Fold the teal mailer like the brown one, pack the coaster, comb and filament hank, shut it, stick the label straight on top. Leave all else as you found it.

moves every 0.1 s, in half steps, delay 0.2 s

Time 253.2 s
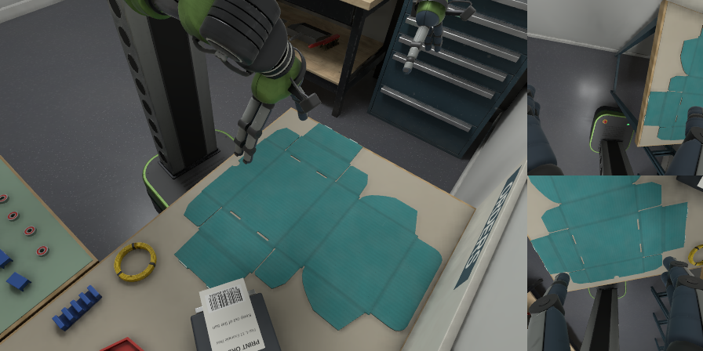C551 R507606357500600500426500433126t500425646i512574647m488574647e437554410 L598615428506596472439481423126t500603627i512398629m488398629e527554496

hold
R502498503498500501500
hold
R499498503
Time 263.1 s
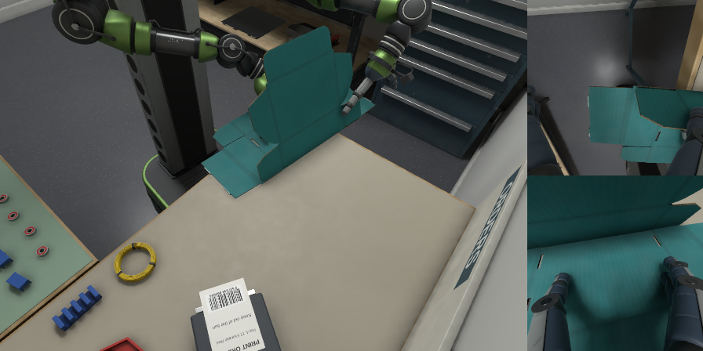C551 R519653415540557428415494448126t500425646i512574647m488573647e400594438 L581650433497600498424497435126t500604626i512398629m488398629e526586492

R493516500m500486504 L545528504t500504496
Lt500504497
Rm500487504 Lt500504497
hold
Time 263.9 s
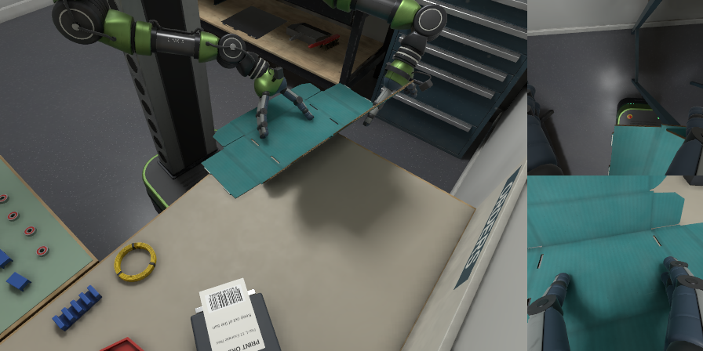C551 R519653415539558428415494448126t500425645i512574647m488573647e400594438 L593656433506600493424500435126t500603626i512398629m488398629e530584491

R496514493544500524500m500488504 L428458543474502479500
R498514494545500525500 L407470515468502473500
R498516494547500524500t500502501m500489504 L402484490464500471500
R498516494547500524500m500490503 L407502460464500471500
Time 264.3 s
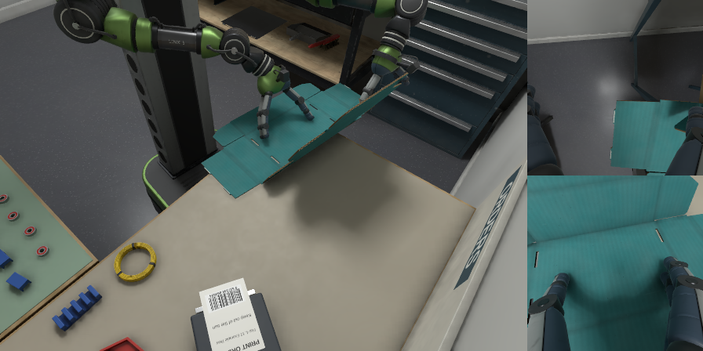C551 R519653414532573440415494448126t500424645i512574647m488572647e401594439 L585651439514598484423500436126t500603627i512398629m488398629e518590499

R498516494547500524500 L423516441464500471500
R497518495547500524500m500490503 L447526430468502473500
R498518497547500524500 L468528430470502476500
R498518497547502524500m500491503 L486522449480500484500
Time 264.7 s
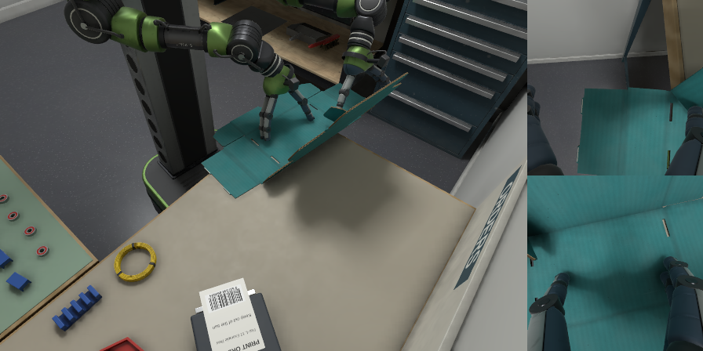C551 R520653413520590462416496446126t500425646i512574647m488573647e410594440 L571651431531588464423500436126t500603627i512398629m488398629e496594511

R498518497547502524500t500502501 L493508471
R498518497547502524500 L492476488502498499500
R494518494545502521500 L484444494509498503500
R485516484533500517500 L477416498518496505500
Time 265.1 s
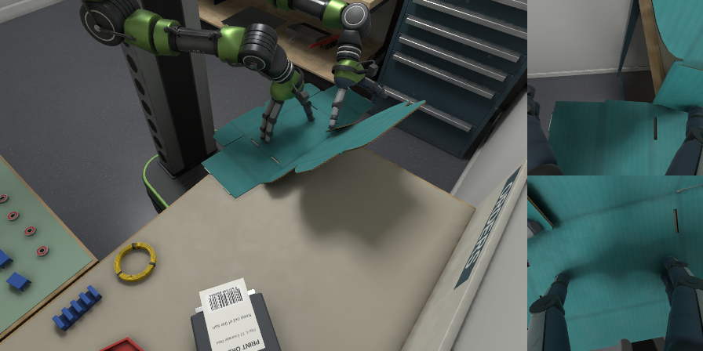C551 R521654412507599486416498445126t500425646i512574647m488573647e420594437 L569653425536583457423500436126t500603627i512398629m488398629e495594512

R471516471 L470404505522496507500
R460516457m500492503 L459410532525498505500
R453516447 L448424560525500502500
R451516444t500504502m500497502 L439444586525504498500
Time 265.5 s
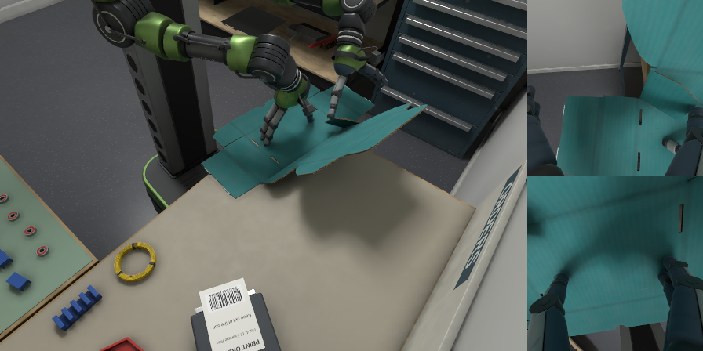C551 R519654409499600499416498445126t500423645i512574647m488569648e425593433 L565639426534588466424504435126t500603627i512398629m488398629e494594512

R453514447502500496500t500505502m500498501 L432462600523506495500
R464502464m500499501 L420482600519506490500
R479488478501498494500m500500501 L408500596516508487500
R497484485495492492500t500505502m500501500 L397516584512508485500
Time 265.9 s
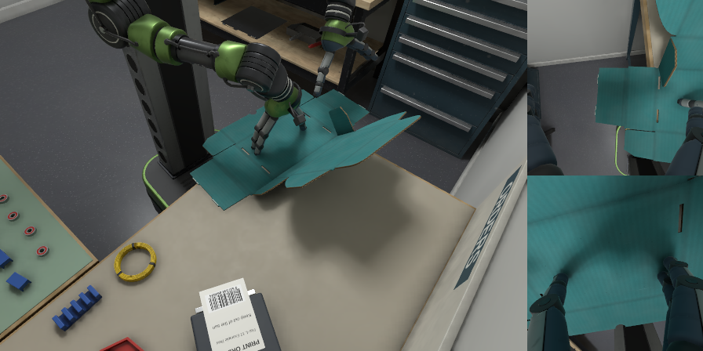C551 R513654401499600499416498446126t500424645i512574647m488569648e423593433 L555632441536590477423514438126t500603627i512398629m488398629e485594521

R513482484485486488500m500502499 L391528574508508483500
R526488481478482485500t500499500m500503498 L387542562505508482500
R530498480476480485500t500497499m500504498 L389554549502508482500
R523516485481486489500 L404564529499506484500
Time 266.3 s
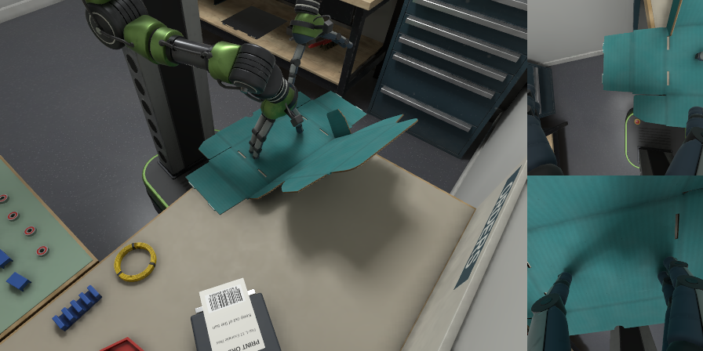C551 R514651398504600494419499441126t500428647i512574647m488570648e422594433 L538636453543588480422525442126t500603627i512398629m488398629e471588538

R513528491488492493500 L424566512498504487500
R505526497 L451550501497502492500
R502516499
hold
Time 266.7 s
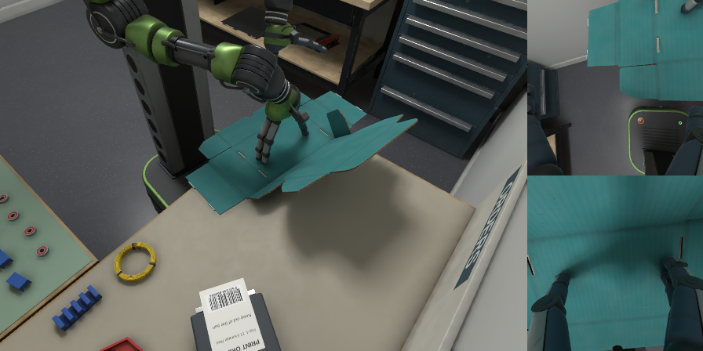C551 R517654396510599486423498436126t500425646i512574647m488574646e423593433 L525645456549584479423531444126t500603627i512398629m488398629e473582554

hold
Rt500499499
hold
hold
Rm500498501 L496528493499500498500
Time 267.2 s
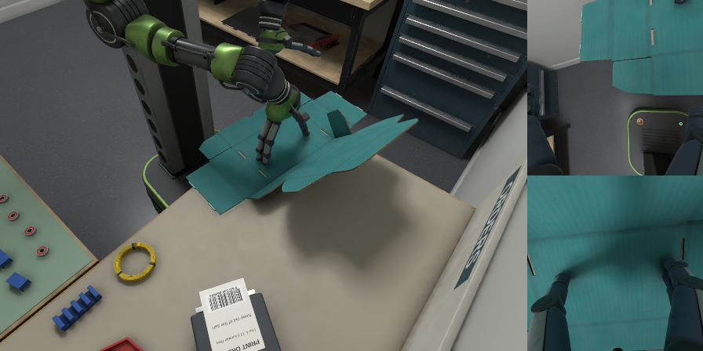C551 R517654396510598486423499436126t500425646i512574647m488575646e423593433 L524647456550584478423531444126t500603627i512398629m488398629e474582555

R497514499500500500500 L494552487496500498500
L500560478495500496500
Rm500497501 L510546472
L519518466
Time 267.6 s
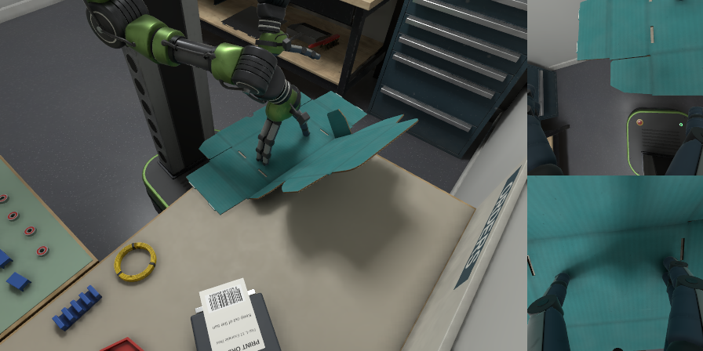C551 R517654396510598486423498436126t500425645i512574647m488575646e423593433 L524651455550584477423531444126t500603627i512398629m488398629e475583554

L524492467501498502500
L522464471505498504500
Rm500496502 L521446474507500507500
L527430465510498508500
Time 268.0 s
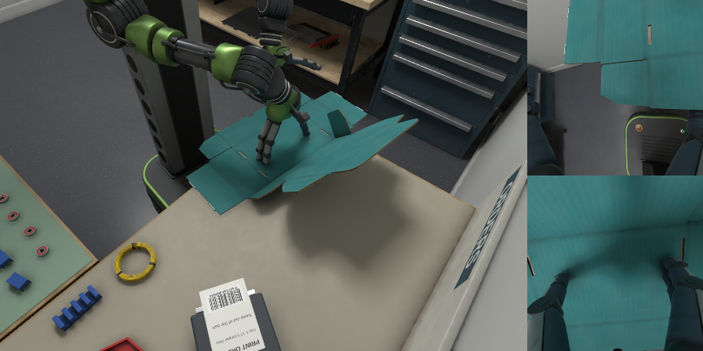C551 R518654396510598485423498436126t500425645i512574647m488575646e423593433 L526655451551583477424531444126t500604626i512398629m488398629e477585550

L535426455511496510500
R493512504t500501501m500494502 L547432440511496510500
L558448431509494511500t500499501
Rm500493503 L562470426508494509500
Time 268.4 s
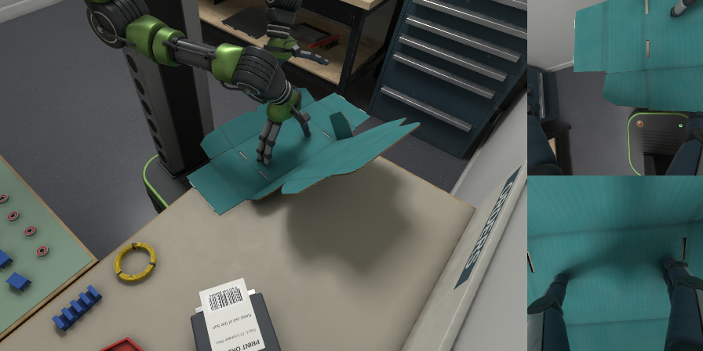C551 R518654395511598485423498436126t500424645i512574647m488576646e423593433 L530645446547586481421531447126t500603626i512398629m488398629e479589541

Rt500502501 L559492430
Rm500493503 L555510438
L547520448503496501500
Rt500503501m500492503 L534520464t500498502
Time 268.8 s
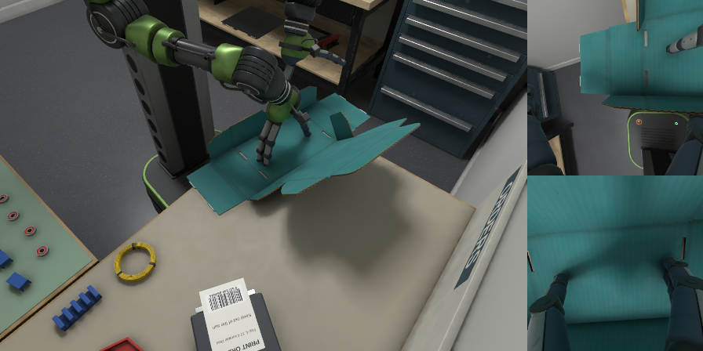C551 R518654395510598485423498436126t500424645i512574647m488576646e423593433 L539640435542589485420529448126t500604626i512398629m488398629e486593525

L516512485503494501500t500497502
L498502518504490509500t500497503
Rm500491504 L486494552506482520500t500497503
Rt500504502 L488502584510480529500t500498502
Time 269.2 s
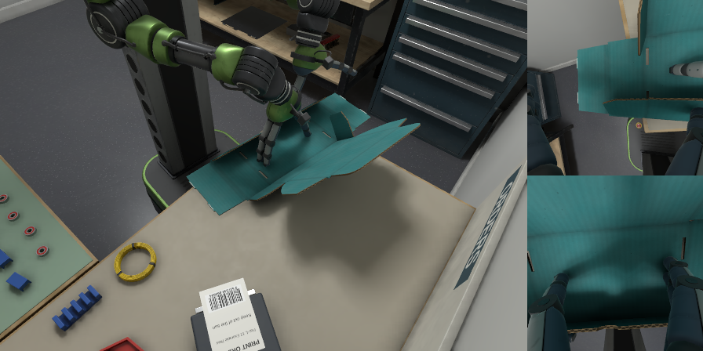C551 R518654395510598485423498436126t500424645i512574647m488576646e423593433 L543643430541590486420529448126t500604625i512398629m488398629e489594520

Rm500490504 L497514605512480537500
Rm500490503 L512530614514484539500t500497502
L528540616512486537500
Rm500489503 L544548610515486533500
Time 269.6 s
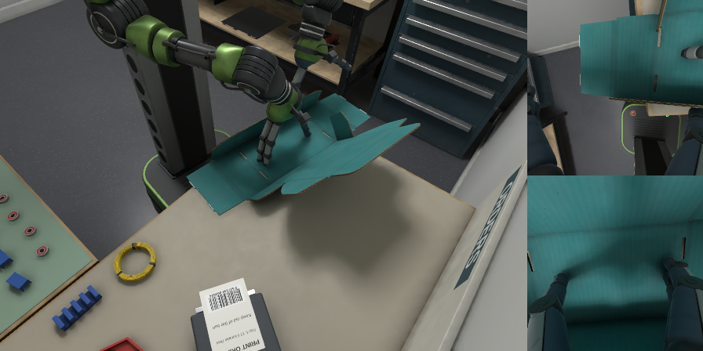C551 R518654395510598485423498436126t500424645i512574647m488576646e423593433 L542644443527596494421518441126t500602627i512398629m488398629e485593522

L557548594514488529500t500501499
Rt500505502 L565528551513490520500t500502498
Rm500488504 L565502501509494513500t500503498
L552478452507496507500
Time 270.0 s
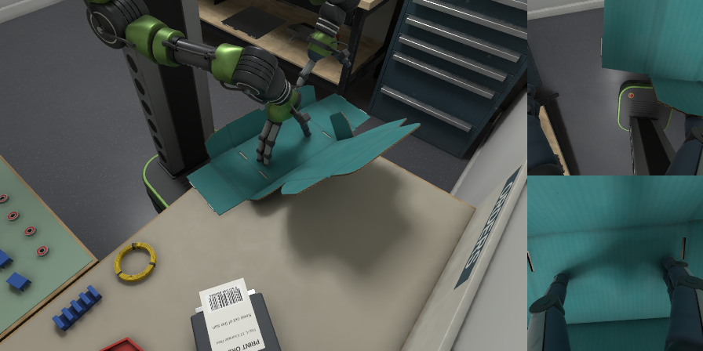C551 R518654395510598485423498436126t500424645i512574647m488576646e423593433 L548651459509600502423508437126t500600629i512398629m488398629e487594517

Rt500505502 L529470421509498506500
Rm500487505 L499474407508500504500t500501499
Rt500505502 L470486407508500504500
Rm500486505 L443500420506500506500
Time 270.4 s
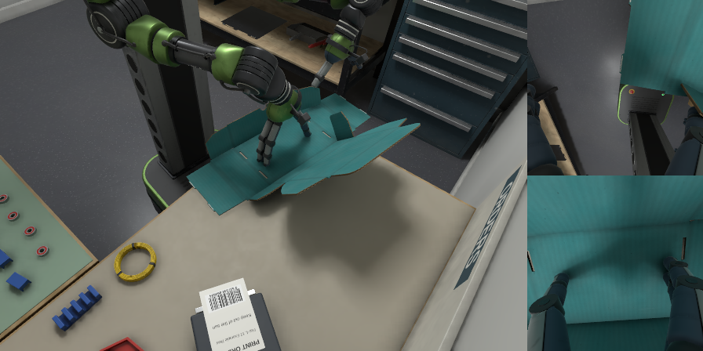C551 R518654395510598485423499436126t500424645i512574647m488576646e423593433 L556649453503600507424507435126t500602627i512398629m488398629e498594509

Rt500505502 L424514439506500506500
L417522464504500507500t500502498
Rm500485505 L420524488504500507500
Rt500506502 L442516500
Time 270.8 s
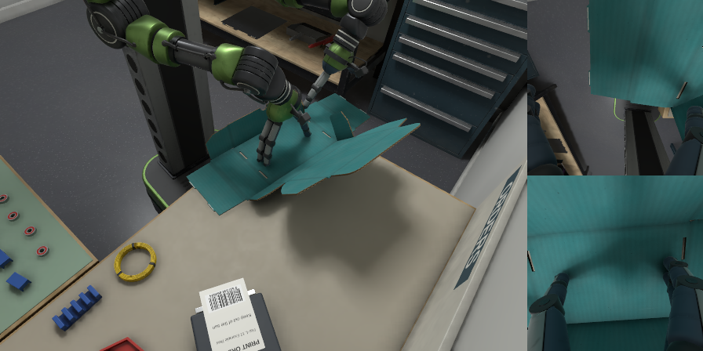C551 R518654395510598485423499436126t500424645i512574647m488576646e423593433 L548649441501599511424508436126t500603627i512398629m488398629e499594507

Rm500485505 L469504504
L491472501496500498500
Rm500484505 L506440501492500496500
L512416500488500493500
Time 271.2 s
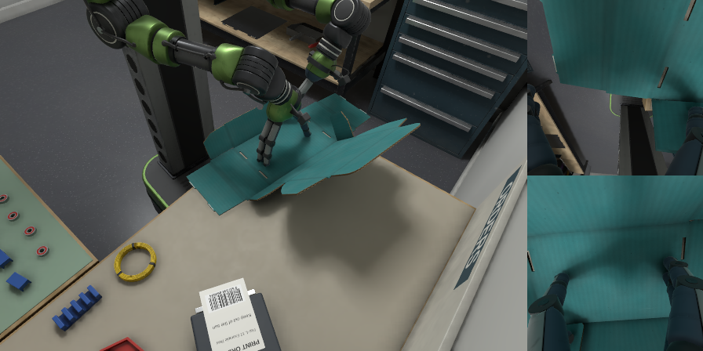C551 R518654395510598485423498436126t500424645i512574647m488576646e423593433 L539651440498599512423507436126t500603627i512398629m488398629e497594509

L513410501487500492500
Rm500483505 L510434501
L504462499
L502486499497500499500t500501500
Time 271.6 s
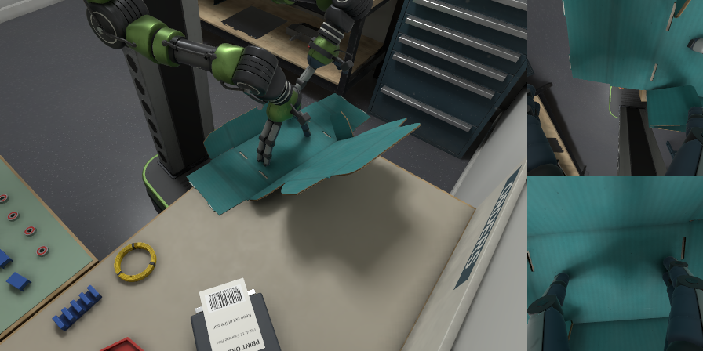C551 R518654395510598485423498436126t500424645i512574647m488575646e423593433 L541639439502600506424506436126t500603627i512398629m488398629e496594511

Rt500507503m500483505 Lt500501500
Lt500499501
hold
Rm500483505 Lt500499500
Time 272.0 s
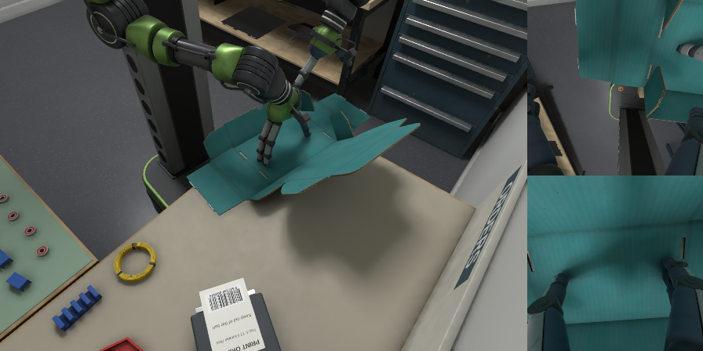C551 R518654395510598485423498436126t500424645i512574647m488575646e423593433 L542636439503600505424505435126t500604626i512398629m488398629e496594511

hold
Rt500507503m500482505
L515498505497500499500
L545498514489502498500
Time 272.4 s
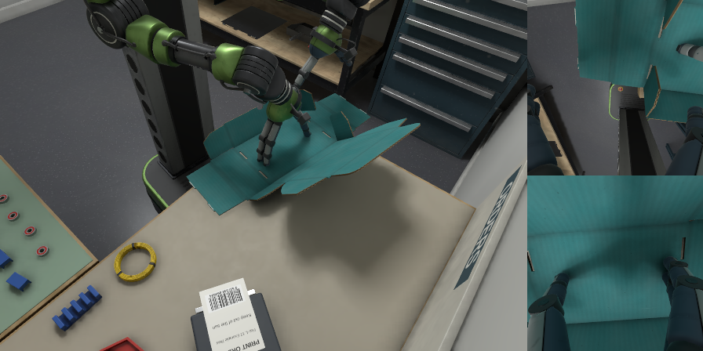C551 R518654395510598485423498436126t500424645i512574647m488575646e423593433 L542636439503600505424505435126t500601628i512398629m488398629e496594511

L581500521481502496500
L611502530474504493500
Rt500508503m500482506 L627512536471504493500
L633524542470504491500
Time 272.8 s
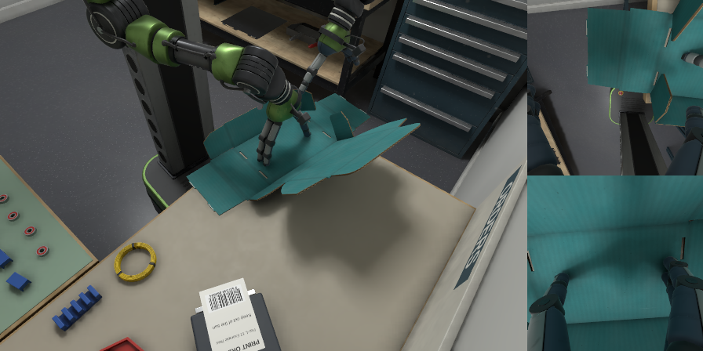C551 R518654395510598485423498436126t500424645i512574647m488574646e423593433 L549636441504600498423502436126t500601628i512398629m488398629e497594510

L631542546474504493500
L624558550477502494500
Rm500482505 L616570553481502496500
L612578554481502496500
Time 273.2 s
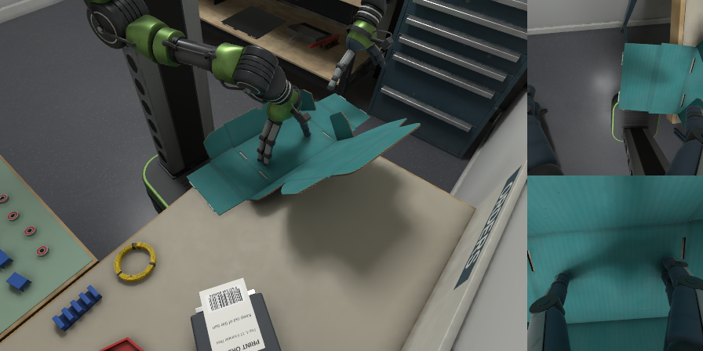C551 R518654395510598485423498436126t500425646i512574647m488574647e423593433 L573642448507598481422494438126t500601628i512398629m488398629e505593507

L598586548483502497500
L578600539486502497500
L546600520489502498500
L509588499493502500500
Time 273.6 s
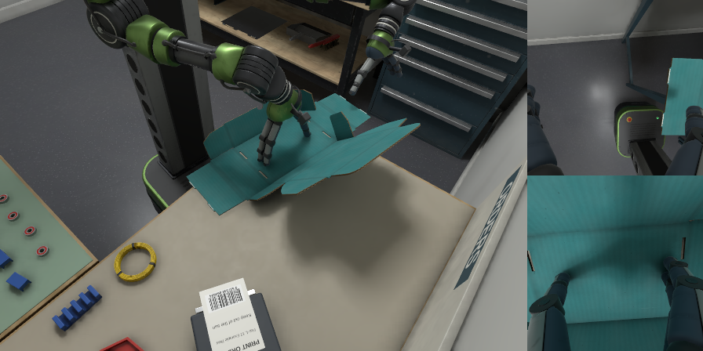C551 R518653395510598485423498436126t500425646i512574647m488574647e423593433 L589656456508595471421488440126t500601628i512398629m488398629e517591506

L480556480494502502500
L463518469
L463480469497500502500
L470448476
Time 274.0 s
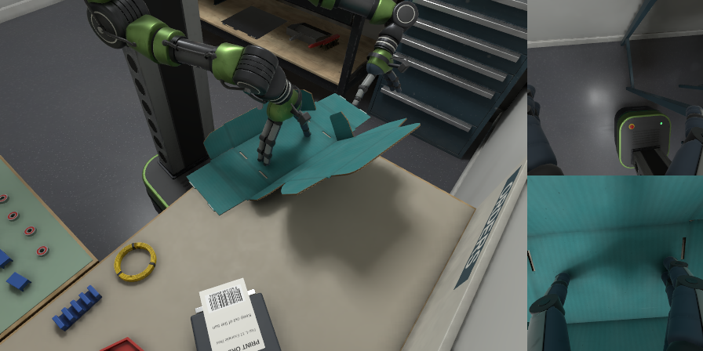C551 R518653395510598485423498436126t500425646i512574647m488574647e423593433 L590667454507594467420485442126t500601628i512398629m488398629e521590505

L475424480
Rt500506503 L472406480t500503498
L462400472502500499500
Rt500506502 L451398465502498496500t500503498
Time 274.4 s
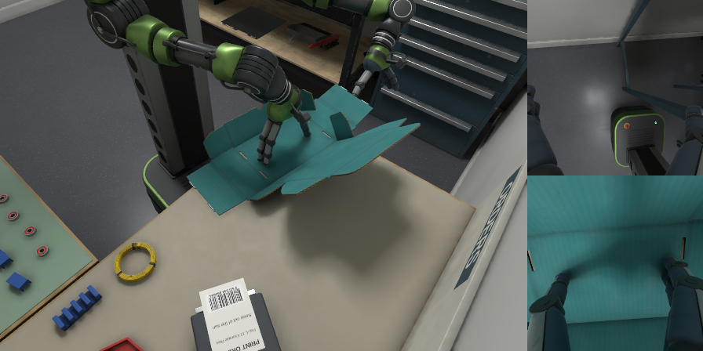C551 R518653395510598485423498436126t500425646i512574647m488574647e423593433 L586659451506594466420484442126t500601628i512398629m488398629e516591506

Rm500483504 L440406456506498494500t500502498
L430416448504498492500
L425432444506498491500
L421450442506496491500
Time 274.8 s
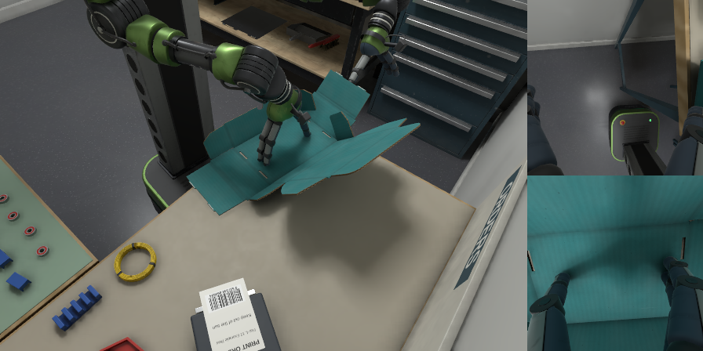C551 R518654395510598485423498436126t500425645i512574647m488573647e423593433 L577642444510594469421488440126t500603627i512398629m488398629e507593507

L421464442507496493500
Rm500484505 L422470443506496494500
L446464461507496493500
L483448492511498495500
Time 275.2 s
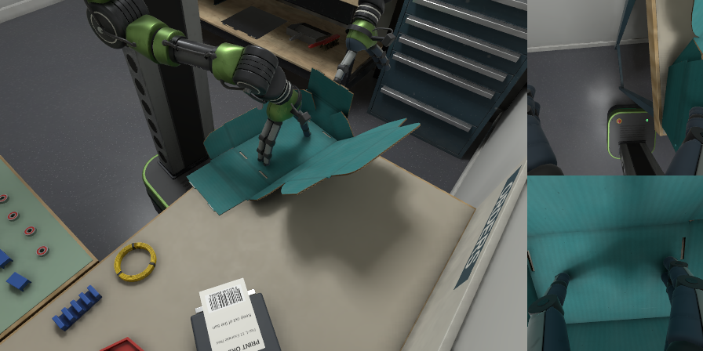C551 R518654395510598485423498436126t500425645i512574647m488573646e423593433 L565635435514595473422494438126t500604626i512398629m488398629e500594509

L513432520515498497500t500500499
L525420534519496497500
L519430533518496498500
L511454521513496498500
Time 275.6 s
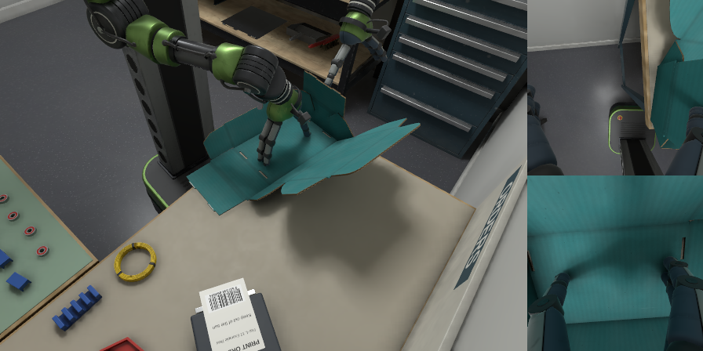C551 R518654395510598485423498436126t500425645i512574647m488573646e423593433 L564625436517596480422501437126t500601628i512398629m488398629e501594507

hold
L501492504t500504497
Rm500485506
hold
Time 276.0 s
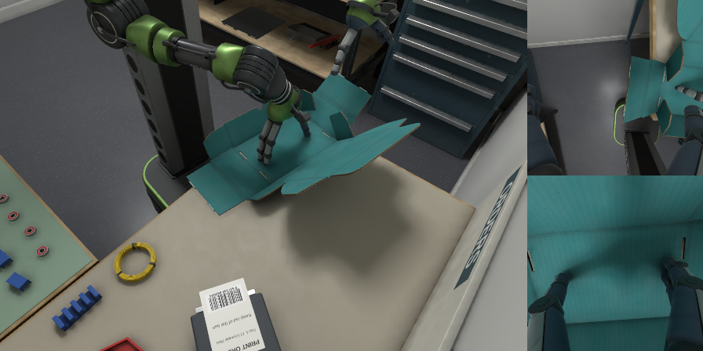C551 R518654395510598485423498436126t500425645i512574647m488573646e423593433 L566620438518597486424505436126t500599629i512398629m488398629e503594506

Rm500485505
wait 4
R485488495504500499500t500505503m500486504 L469492489506494501500t500491506i500509505m500509505
R475460488507502500500 L438484478510486501500t500487509i500513508m500513508
R455434475508502502500 L410478468514478503500t500487509i500513508m500513508
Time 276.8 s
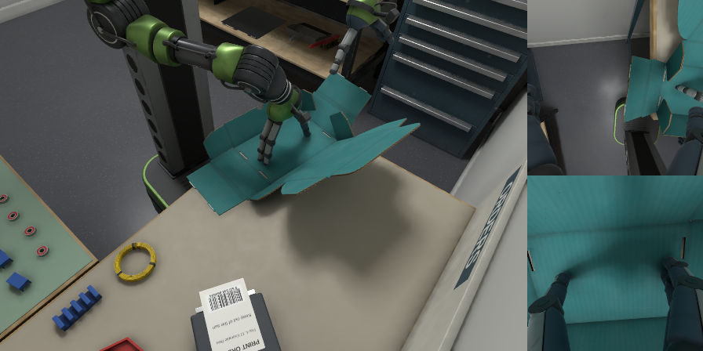C551 R518653395510598485423498436126t500425645i512574647m488573647e423593433 L565620439518597486424505436126t500603627i512398629m488398629e503594506

R435418466508502502500t500499500m500500499 L395474464516472502500t500488509i500512508m500512508
R409424459507502503500t500496498m500510497 L385478463518468502500t500488509i500512508m500512508
R394436455507502503500m500513496 L381484461518466502500t500488508i500512508m500512508
R383448452505500504500t500497498 L384498461519462504500t500486507i500512507m500512507
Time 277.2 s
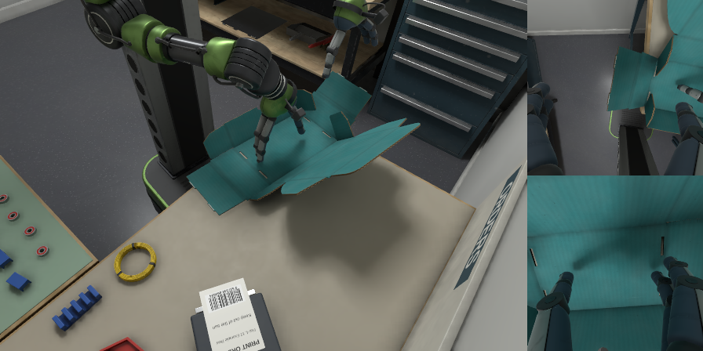C551 R511644391509599489422500437122t500429648i512574647m488562650e419594434 L552617434518598496432510428126t500588638i512413639m488413639e499594507

R380454452505500504500 L387512462519458504500t500485503i500512504m500512504
R376462460504500507500 L389524463520456506500t500487502i500512502m500512502
R371470467504500507500 L390530464520454506500t500494500i500507501m500507501
R366484482504500507500 L396540465519452504500t500495500i500505500m500505500
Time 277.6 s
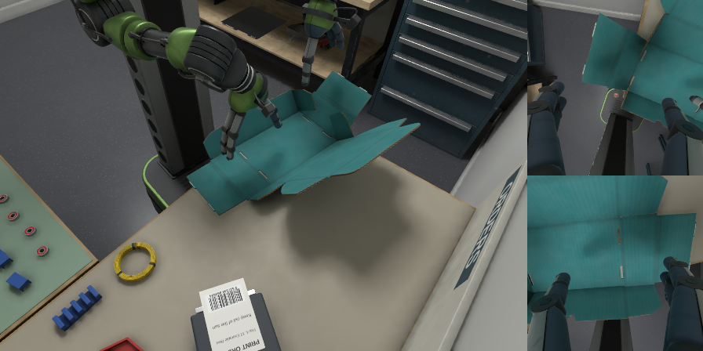C551 R493635384508599492422501437126t500425646i512574647m488573647e413594437 L534617428516598511448518416126t500571645i512428646m488428646e497594506

R364496496504500507500 L403552468517452503500t500499500i500501500m500501500
R362508509 L416572474511454502500t500492502i500506502m500506502
R367518516506500506500 L431588478505458504500t500499500i500503500m500503500
R382538517506500506500 L452600486501468502500t500493501i500505501m500505501
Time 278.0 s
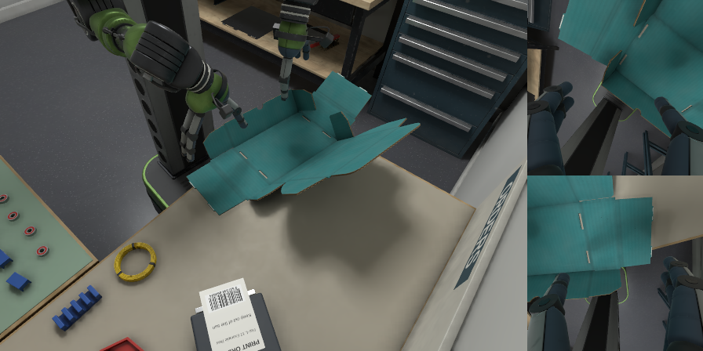C551 R472633381505600495422501437126t500425646i512574647m488573647e408594445 L517623422509596525471527408114t500565646i512434647m488434647e496594503

R406558516507500507500 L470604491498478501500t500488501i500509501m500509501
R448576512507500507500 L486598497t500499500i500500499m500500499
R486580507 L494586499t500506499i500498499m500498499
R507562503503500505500 L502568499500506500500
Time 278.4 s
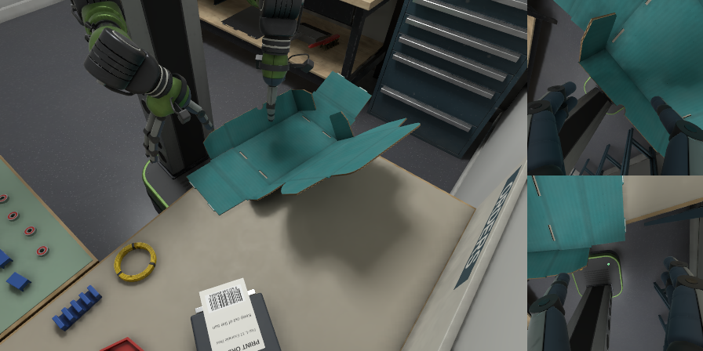C551 R453639383503600498422501437126t500425646i512574647m488573647e406593453 L510639420504596528487528405097t500556647i512441648m488441648e495594505

L506550498500516500500
L513528498500530500500
L519516500500540500500
L522514500502548499500
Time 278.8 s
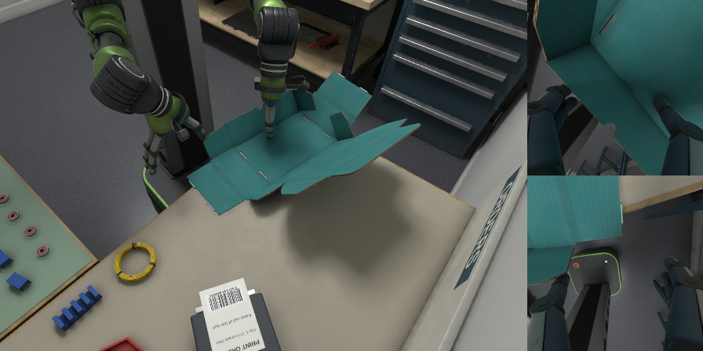C551 R453648383500600500422500437126t500425646i512574647m488573647e406593452 L510649419505596527484528405107t500561646i512437647m488438647e495594505

L522514497504550499500t500504499
L516512499504538499500
L510512501t500504499
hold
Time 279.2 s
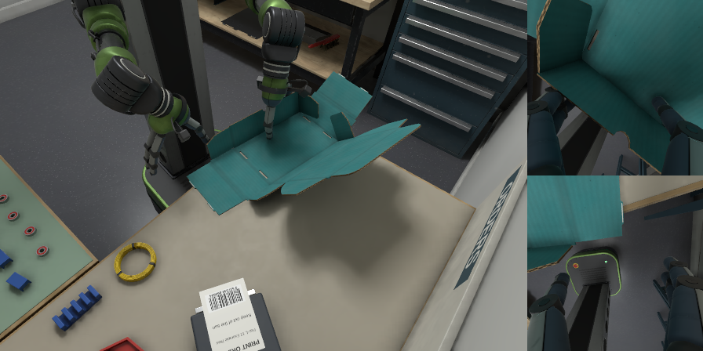C551 R453649384500600500422500437126t500425646i512574647m488573647e406593452 L513649418511597523462525411108t500562646i512436646m488438647e495594504

Lt500505499
hold
hold
hold
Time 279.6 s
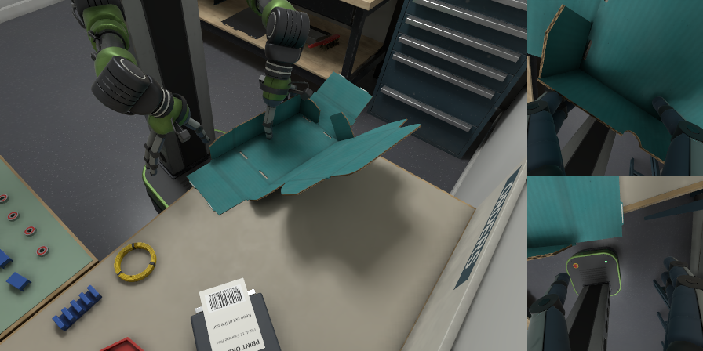C551 R453649384500600500422500437126t500425646i512574647m488573647e406593452 L514649417512597522457525413108t500563646i512437646m488438647e496594504

Lt500505500
R502500499 Li500501501
Lt500506500
Lt500506499
R502500499 Li500502500
Lt500505499i500501500
Lt500498500i500503500m500503500
Lt500494501i500505501m500505501
R510500489 Lt500495501i500504501
R528498470 Lt500497501m500501501
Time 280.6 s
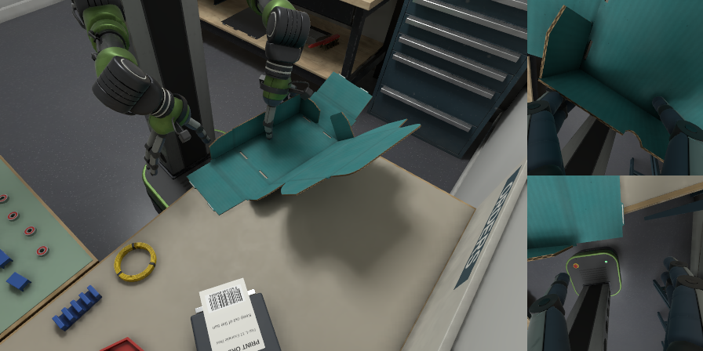C551 R454649383500600500422500437126t500425646i512574647m488573647e406593452 L514649417512597521456524413106t500562646i512438647m488440647e496594504

R548498452501502502500 Lt500499500i500502500m500499500
R563496439502502503500 Li500501500m500498499
R577498442505502504500 Lt500501500m500498499
R587498455506500506500 Li500500501
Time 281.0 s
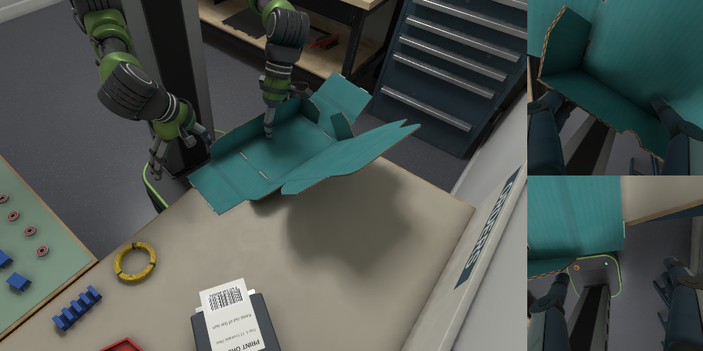C551 R458649379500600500422500437126t500425646i512574647m488573647e408594447 L514649417512597521456524413104t500561646i512439647m488441648e496594504

R594500479508500504500 Lm500498500
R594502505509500506500 Li500500501
R586504532509500506500 Li500501500
R573504557509500506500 Lt500502500
